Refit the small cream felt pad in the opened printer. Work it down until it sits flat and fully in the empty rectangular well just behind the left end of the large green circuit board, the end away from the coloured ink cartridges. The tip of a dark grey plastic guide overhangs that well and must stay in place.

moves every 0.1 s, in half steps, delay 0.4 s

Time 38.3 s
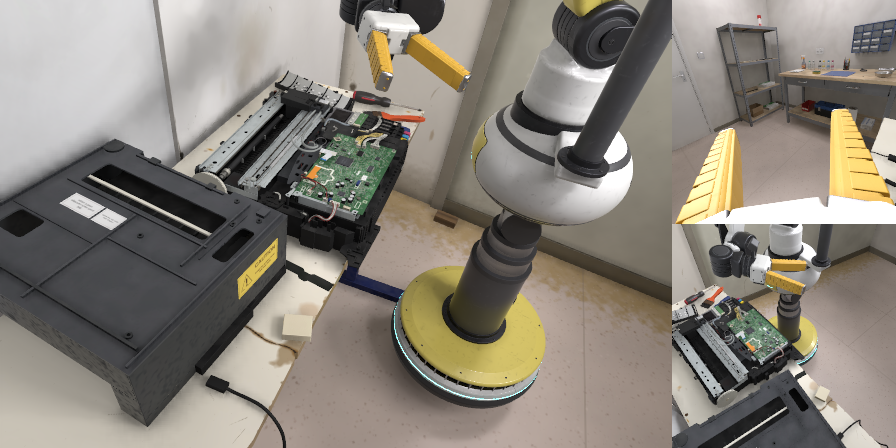C543 R539578412537514408408489461111e578492475

hold
R500518491502496513500
R500544475508492532500
R500566463512486548500
R501580462515478559500
R499588465518470567500
R498592467518464574500
R498586474516460573500
R495582481516454571500
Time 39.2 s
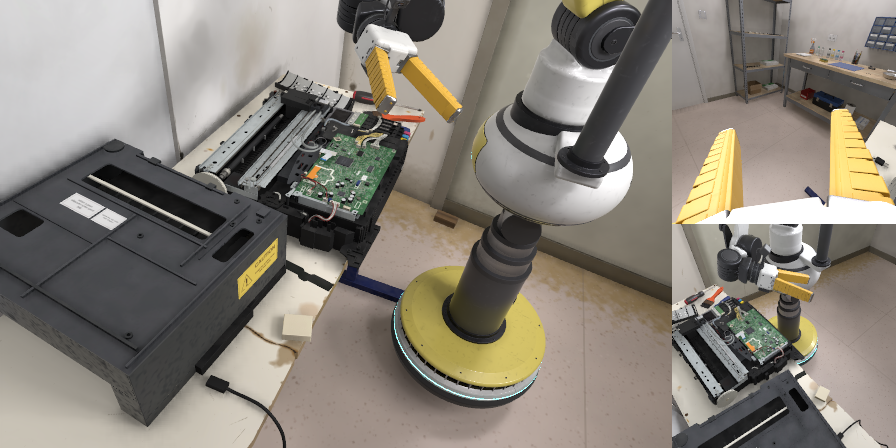C543 R539589406539529413418468453111e577493471

R490574485516450566500
R488568489516446566500
R486558492516444562500
R482552495515440559500
R478546495515438556500
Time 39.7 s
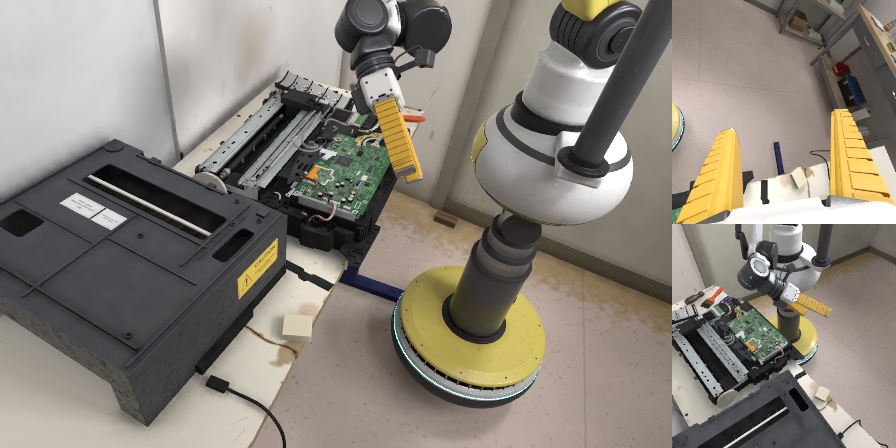C543 R538614398537566435477438425111e577494462

R478540495516436553500
R476532494519434552500
R473526492519432547500
R471518491520432543500
R469512490521430544500
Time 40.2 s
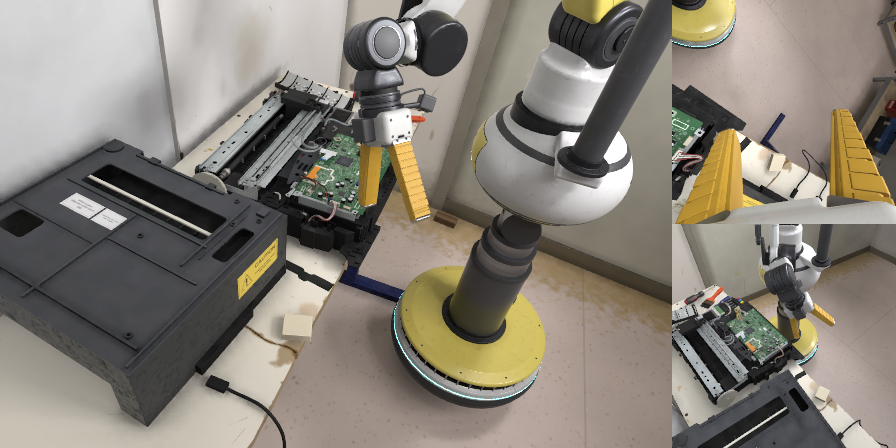C543 R534628396524588460547453425111e579495453

R469506485524430543500
R469500482526430540500
R466494479528430536500
R468488475529430534500
R471482470531430535500
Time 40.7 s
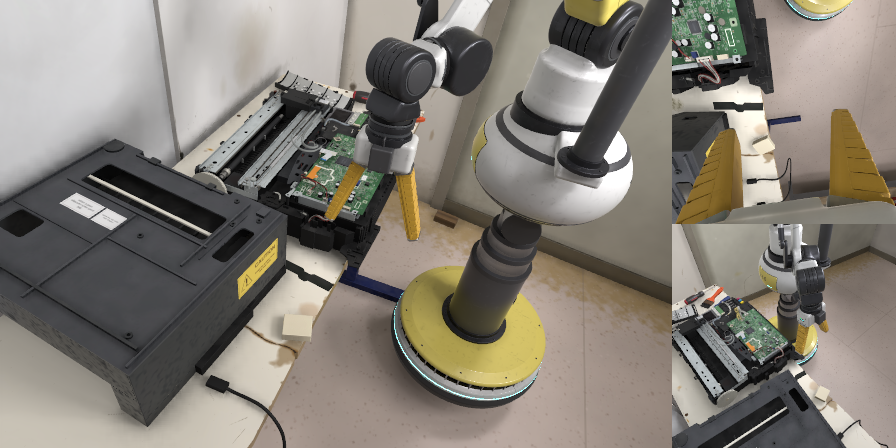C543 R525634393496599487598501478111e583496445

R471480466533432535492
R471482458536430534500
R473484453539430533484
R475492447542434532500
R475502442542436532487
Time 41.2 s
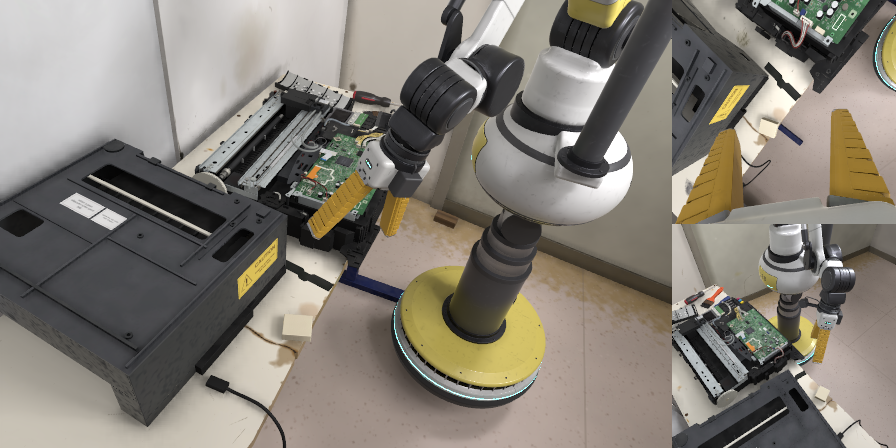C543 R516631386466594502583529548111e587497438

R476528441542440532500
R478562444539446529487
R481590460528462520500
R488604484515482511495
R495594502505492503500
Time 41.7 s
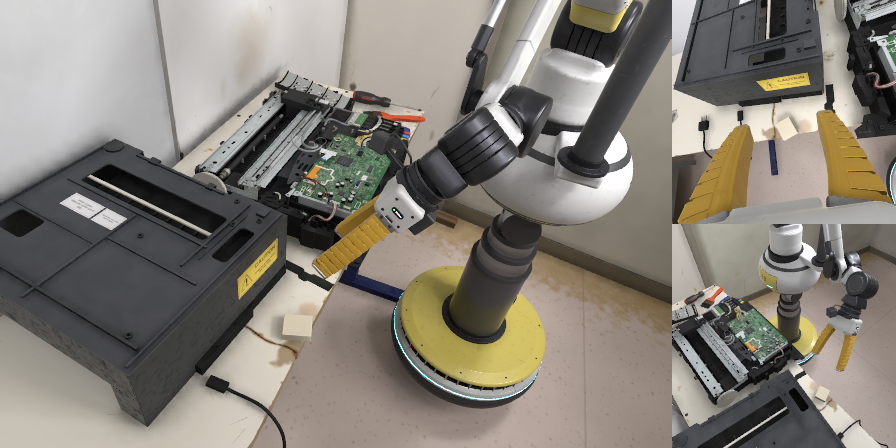C543 R509630372437578504526516595083e589503427

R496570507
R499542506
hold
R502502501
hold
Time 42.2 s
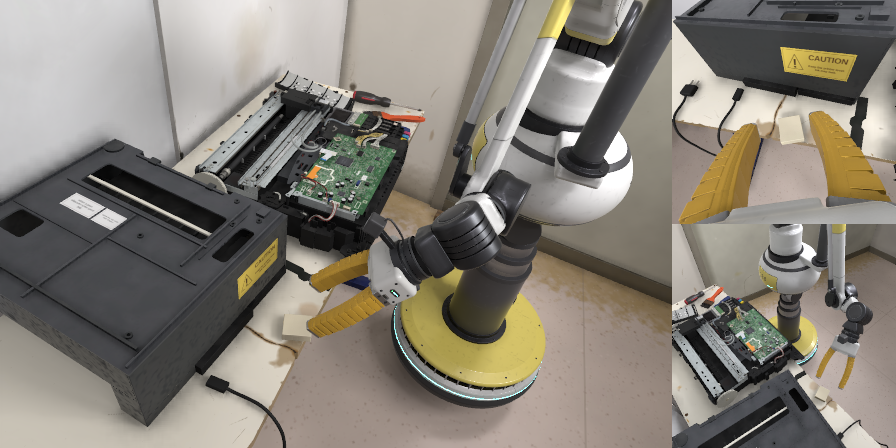C543 R505652365426568501500500600067e582526409

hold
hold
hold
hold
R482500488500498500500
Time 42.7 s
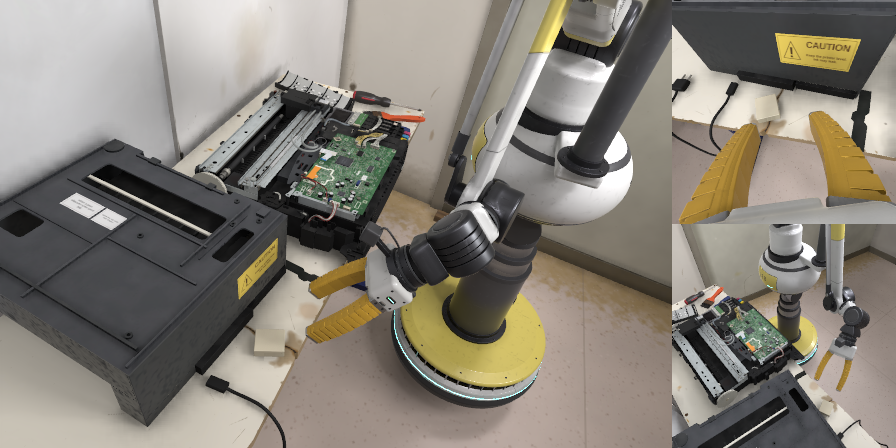C543 R505658366427568500501500600067e580530407

R464502473500496500500
R450504466500494500500
R446502461500494500500
R451500464499494502500
R463500472499494502500
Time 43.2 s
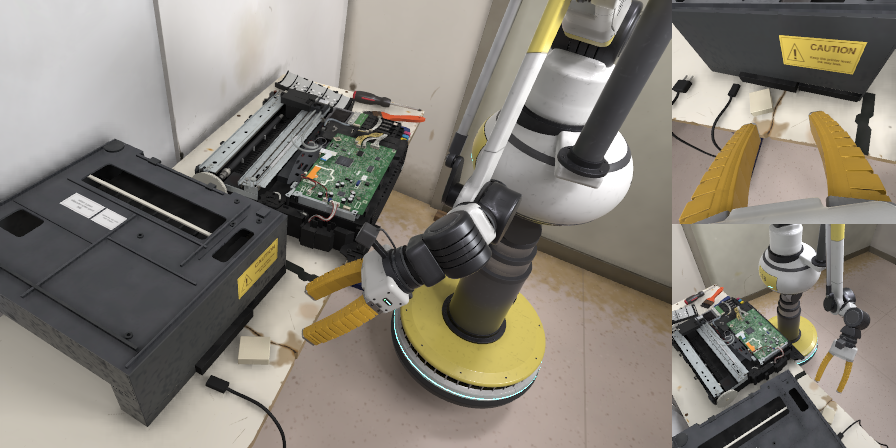C543 R502657364427568500500500600067e579531408

R478500486
hold
hold
hold
R492514498500500500495
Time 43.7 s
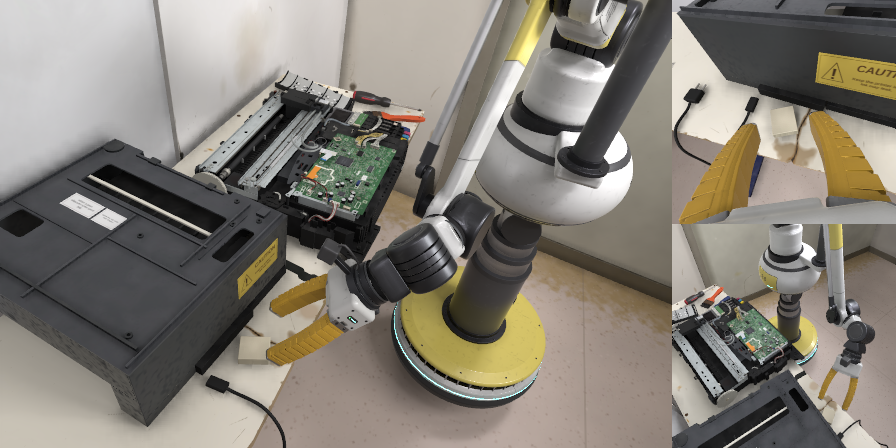C543 R490658356427568497495499600067e575535408

R483530497500500500489
R479542497
R480542498500500500486
R487534499
R491524500
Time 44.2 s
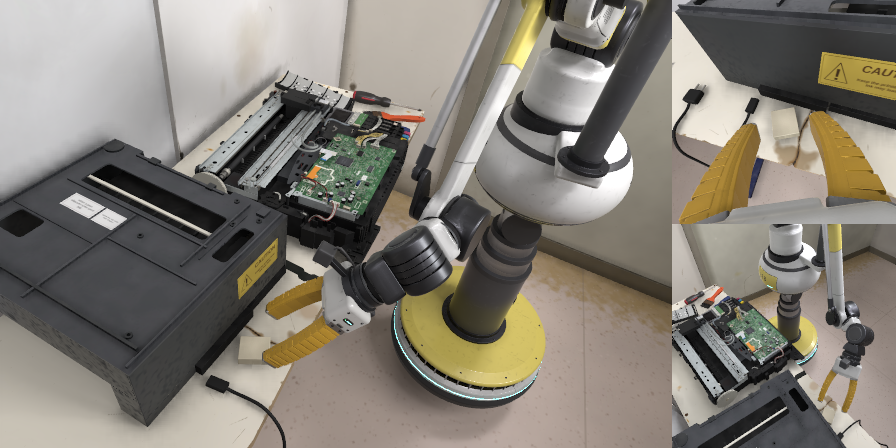C543 R489660355427568496495500600067e574537408

R497512501
hold
R499504502500500500497
R499504502500500500490
R499504502501500498490
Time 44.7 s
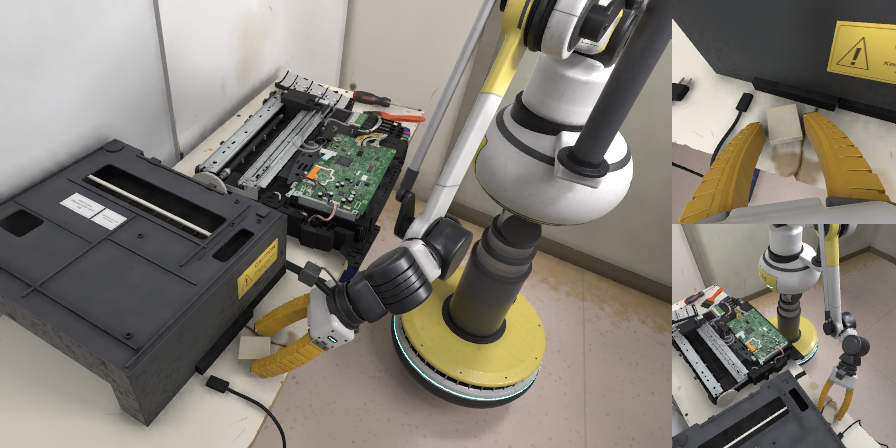C543 R485669355427568496495500600053e571546406

R498504499501500498492
hold
hold
hold
R499494502
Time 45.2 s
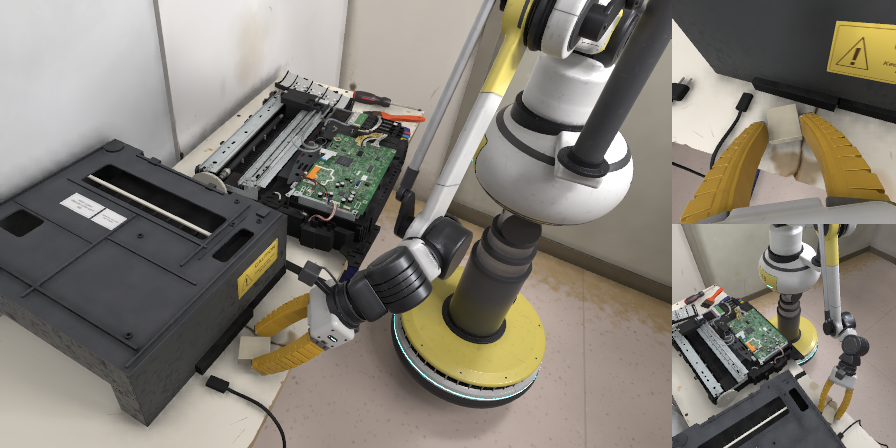C543 R485669355427568496494500600041e570546406

R499474502
R499456502
R502454501
R500468500
R500486500
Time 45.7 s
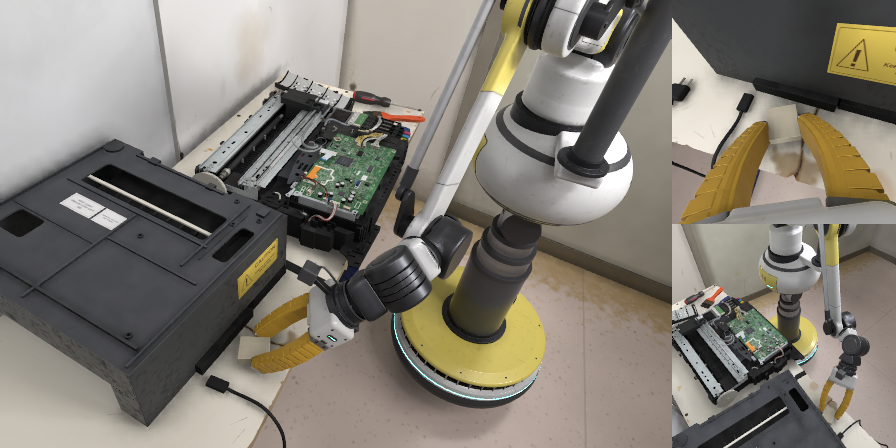C543 R485668355427568496494500600038e571546406

R500496500
hold
hold
R510484510497508496500
R524468523499518490500
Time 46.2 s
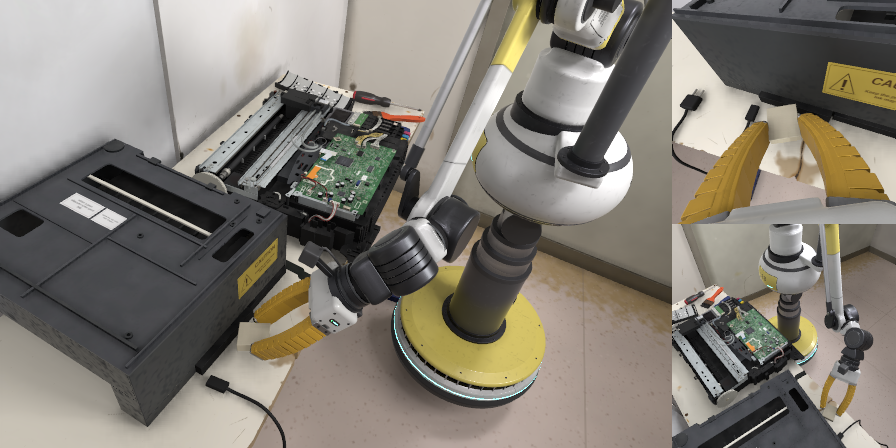C543 R485659355427569496494500600038e572538409

R534456530499526486500
R538450535496532482500
R539448538496532482500
R539448540498532483500
R538452542496534482500
R534454546496534482500
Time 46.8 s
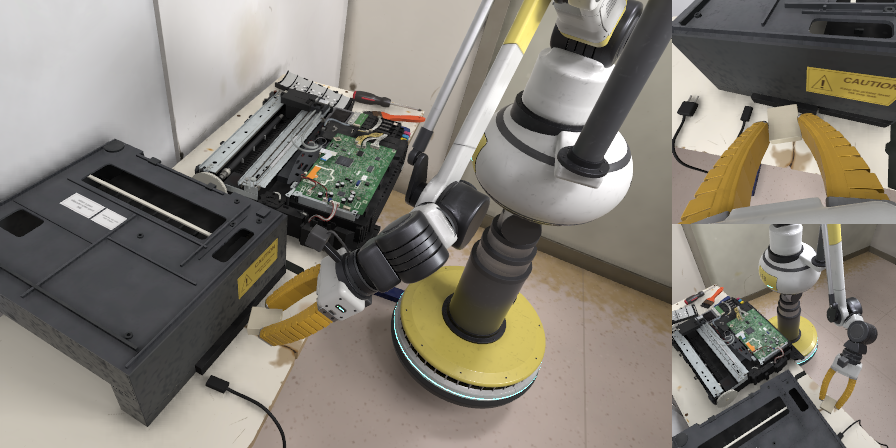C543 R490653359432573504507501600038e575531411

R525460553494534483500
R520466559493534484500
R514474565493534484500
R509480569490534485500
R506484572490534485500
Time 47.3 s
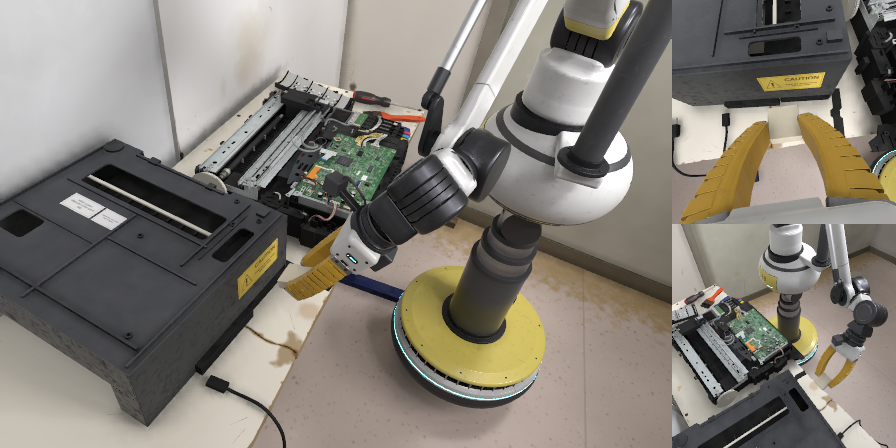C543 R500639371449584519537501593038e580515419

R503484573490534485500
R498488565488532489500
R495490562488532489500
R489492556487534490500
R484496549488534493500
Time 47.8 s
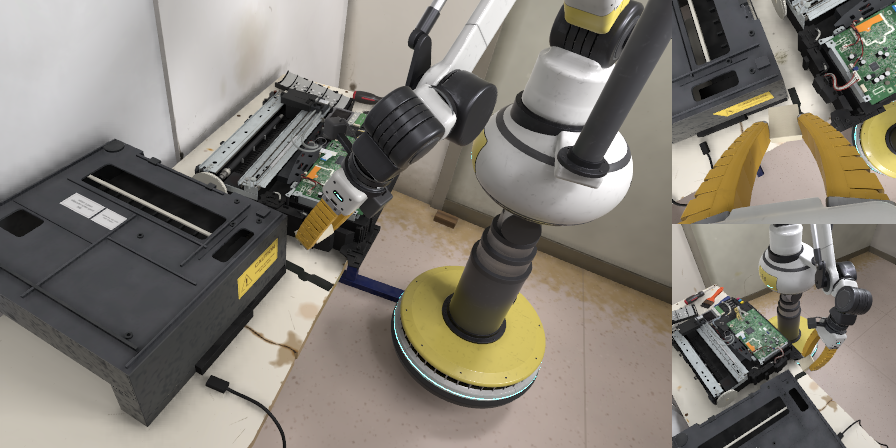C543 R504632389469592524565502576038e580506430

R480498544488534493500
R478500540488534493500
R474502538487534495500
R473502533488534498500
R472504530488534498500
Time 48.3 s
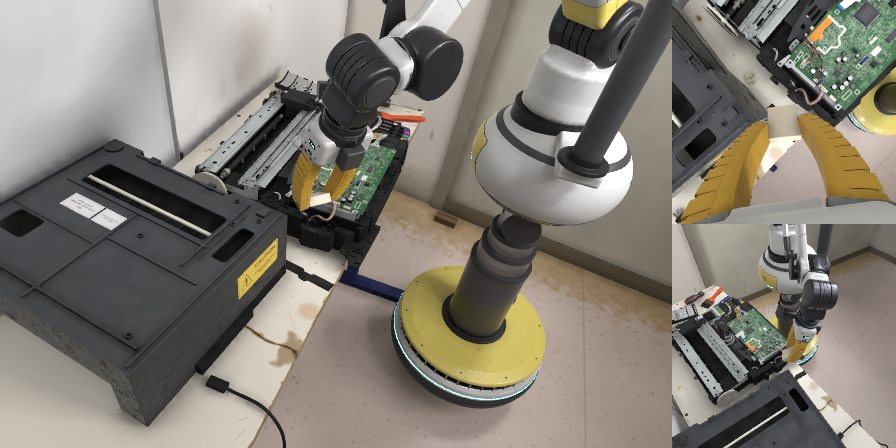C543 R502629405485597520586503551038e577501441

R470506529486534497500
R469504531486534497500
R470504529487534499500
R468506528487534499500
R468510528487534499500
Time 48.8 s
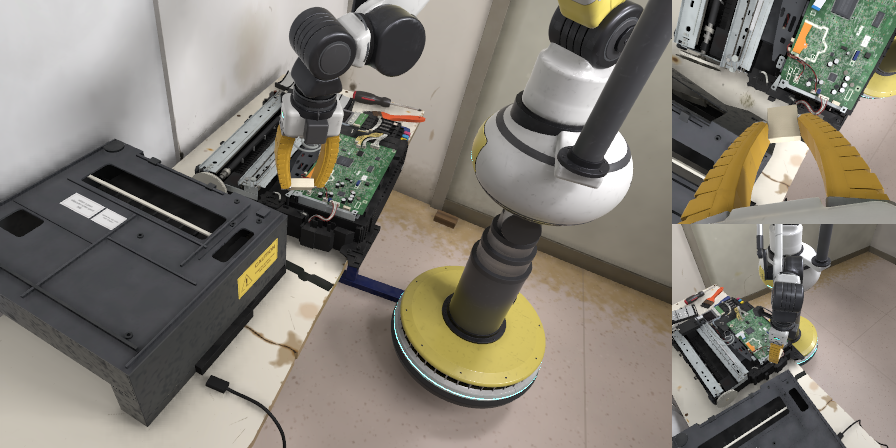C543 R496630414494599512597503523038e572502448

R468518528487534499500
R472524526487532499500
R477526521490526501500
R485524515495518502500
R494514506496510503500
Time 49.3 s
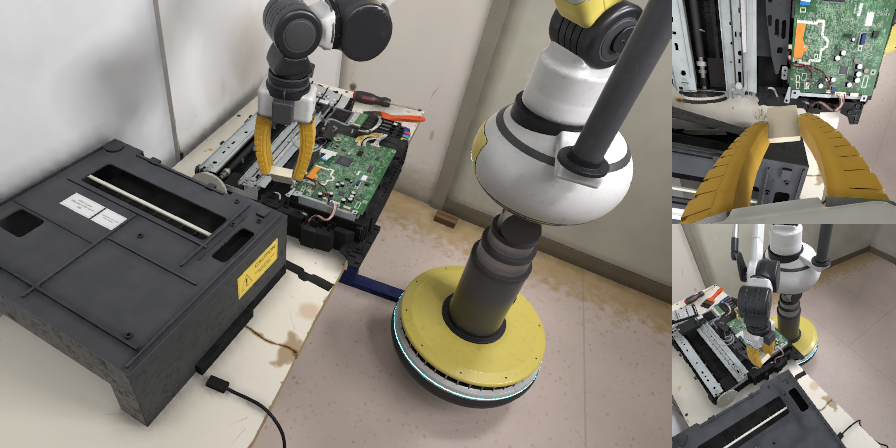C543 R486632423498600498599502486038e566504454

hold
R500500500500500500500
hold
R499500502
R502504505505496498500
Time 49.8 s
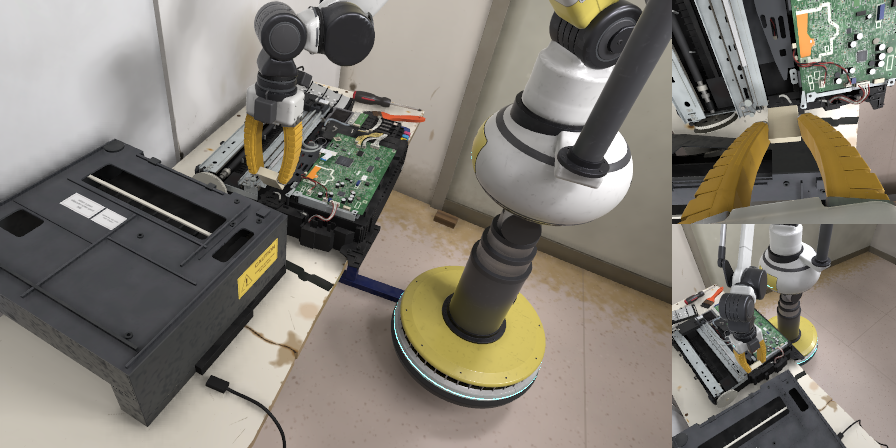C543 R481638428496599491594500465038e561508458

R502508508512494495500
R501510507514494496500
R502510508512494495500
R506514510506496497500
R505518512
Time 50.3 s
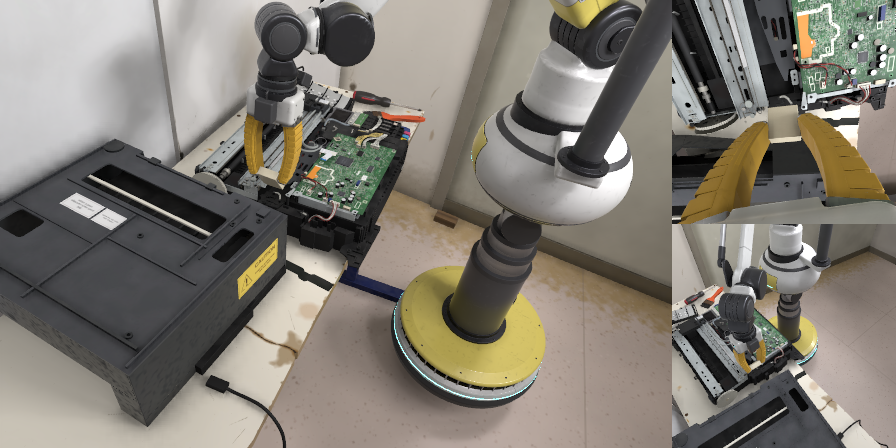C543 R481638429497600492594500466038e561508457

R504516514
R504516514
R505516512
R505516512
R503514511
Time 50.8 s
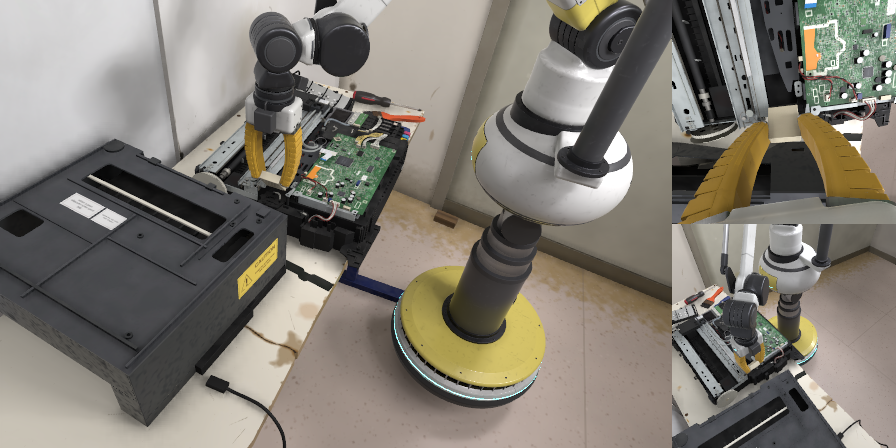C543 R482642431500600500595500470038e559511456

R502510508500500500509
R502504505
hold
R500500500
hold
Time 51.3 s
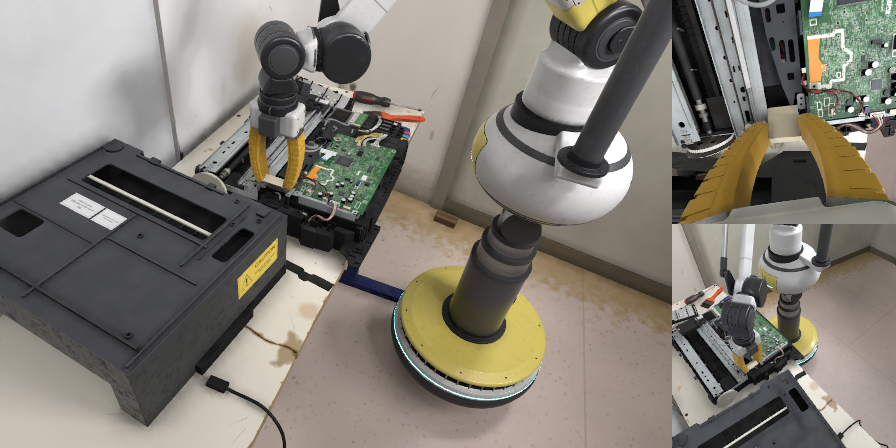C543 R483646435500600500595500470038e557512457

hold
hold
R496492491
R493484480
R491488470500504500500
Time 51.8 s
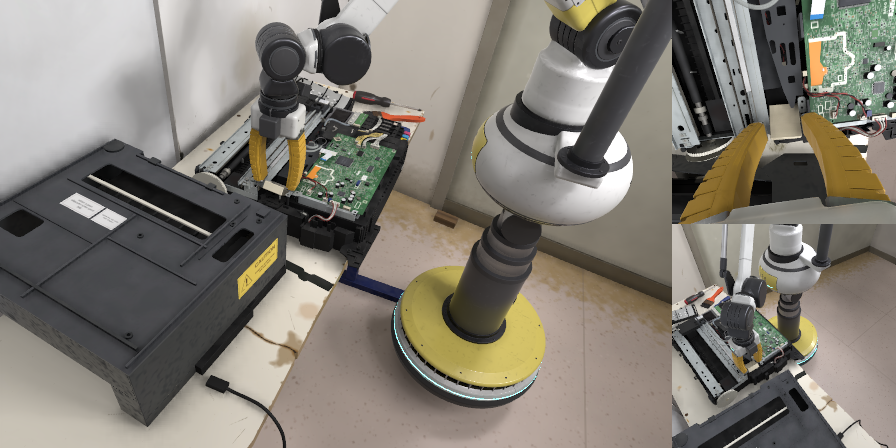C543 R483647435500600500595500470047e557513457

R490494465500506500500
R490496465500506500500
R491498472500506500500
R494500485
hold
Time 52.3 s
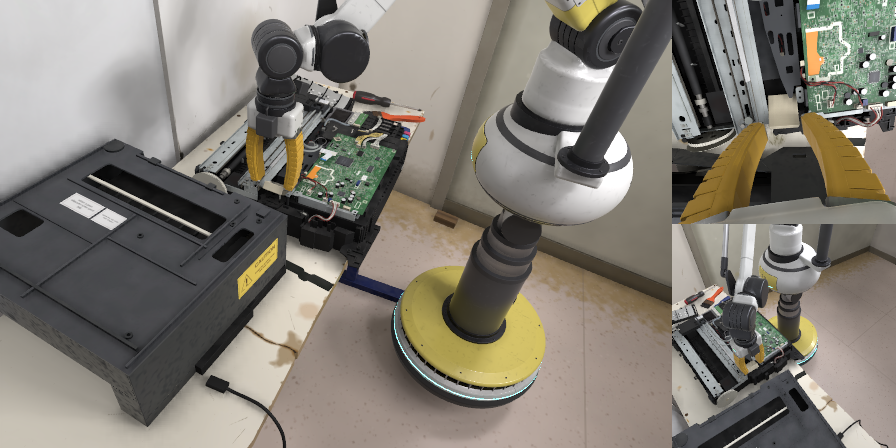C543 R482644432500600500595500469047e557512456

hold
R500500500500500500460
R500500500500500500460
R500500500500500500460
hold
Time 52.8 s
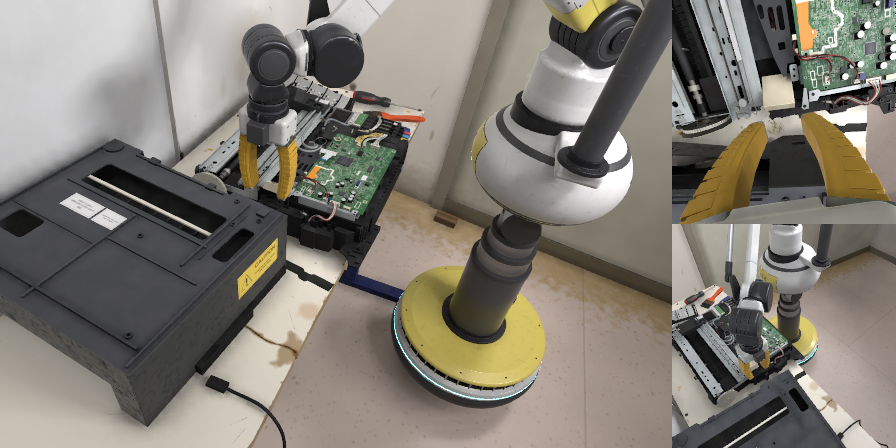C543 R480644426500600500594500465047e557514453

R500500500500500500462
hold
hold
hold
hold
hold
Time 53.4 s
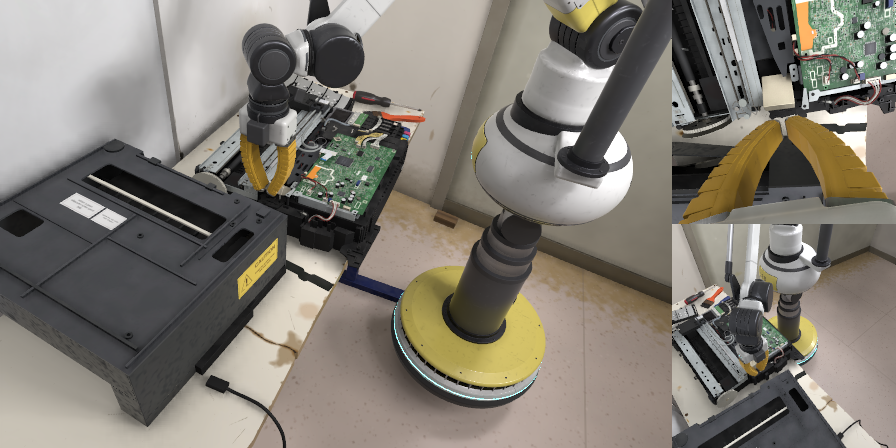C543 R480644426500600500594500465006e557514453

R502512505500502500500
R504524509
R505522512500502500500
R505512512
R505508512
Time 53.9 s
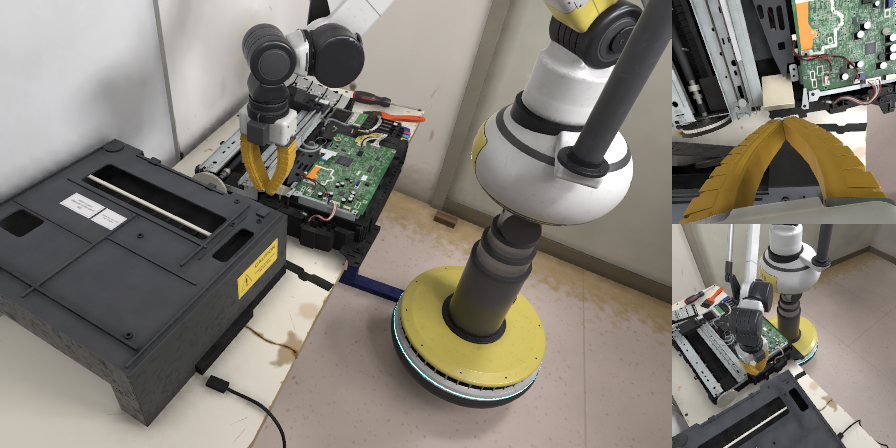C543 R480644426500600500594500465000e557514453

R504510509
R502510508
R502510508
R503508511
R503506511
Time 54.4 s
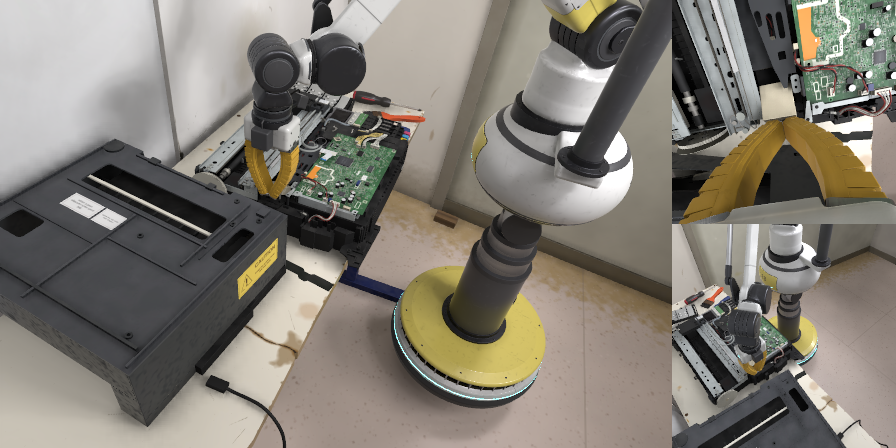C543 R481649429500600500593500464000e555516453

R504506509
R504506509
R504504509
R504502509
hold
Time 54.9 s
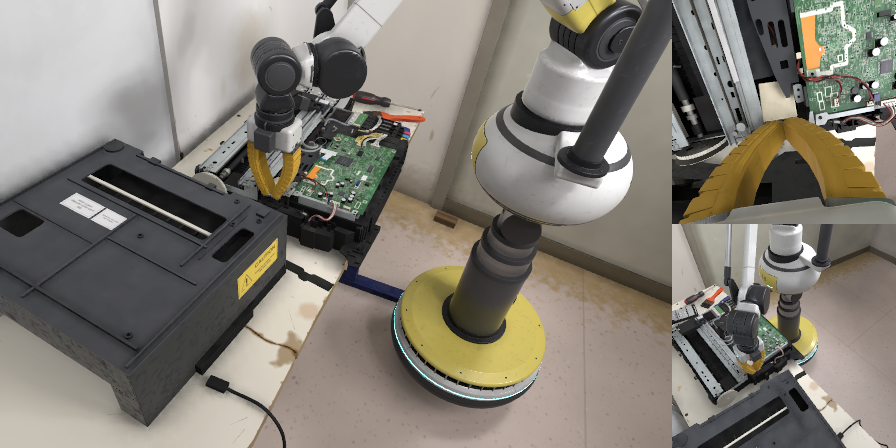C543 R482651431500600500593500464000e555516454

hold
hold
R499484497
R499466497500500500510
R503452495
R504446493500500500540
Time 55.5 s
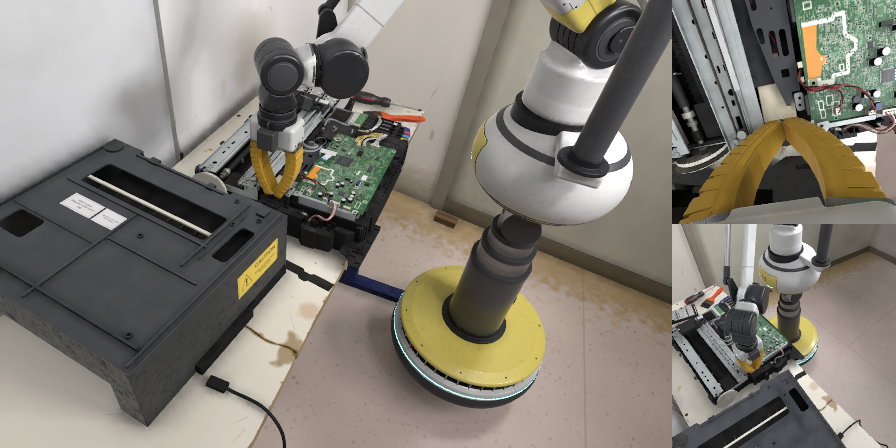C543 R483652433500600500593500464000e554516455

R506438490500498500540
R510436490500498500540
R509448491500498500540
R506460494500498500539
R504480497
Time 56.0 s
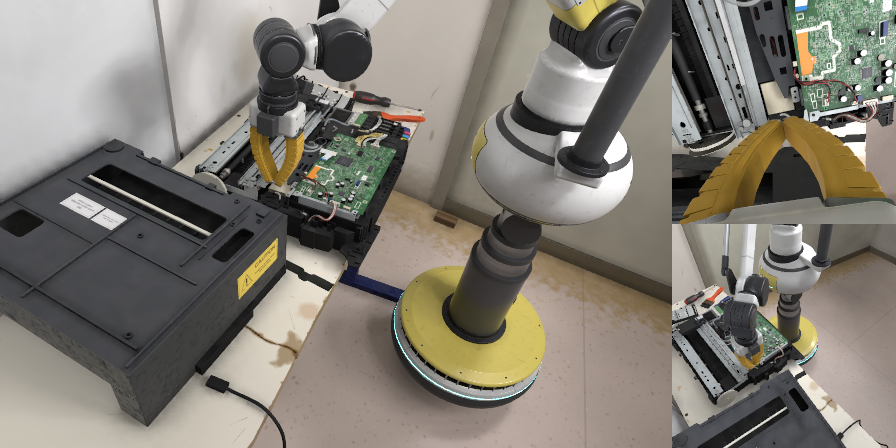C543 R483642432500600500593500464001e559510456

hold
hold
hold
hold
hold
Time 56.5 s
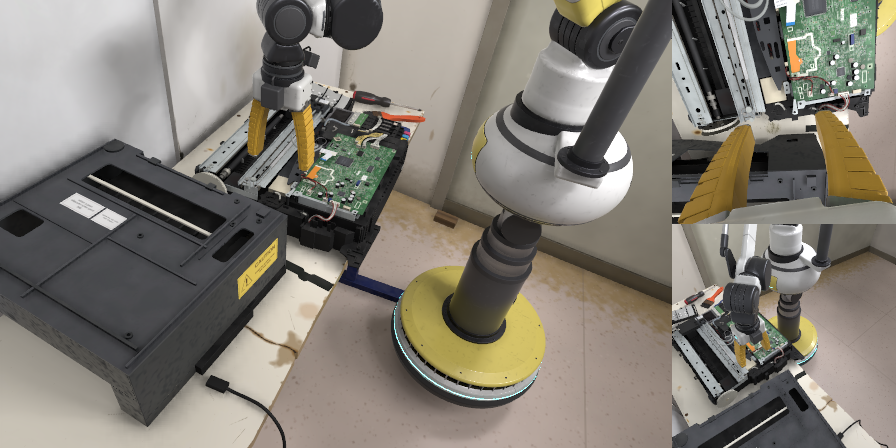C543 R485630430500600500594500466080e566503457

hold
hold
hold
hold
hold
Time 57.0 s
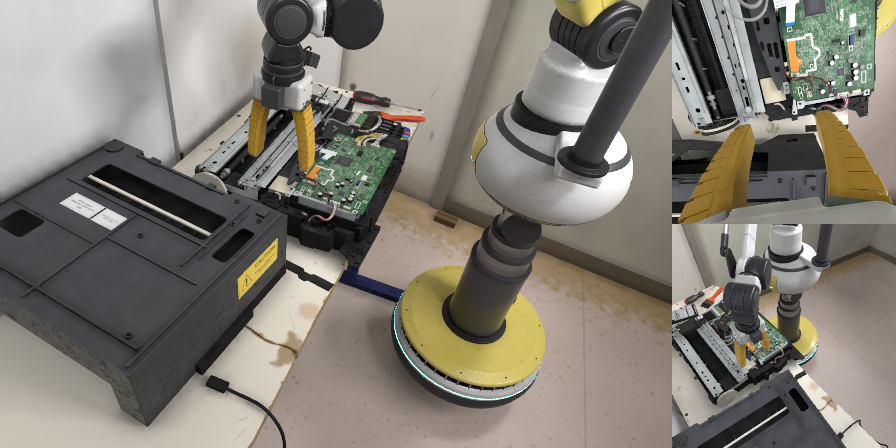C543 R485630430500600500594500466080e566503457

hold
hold
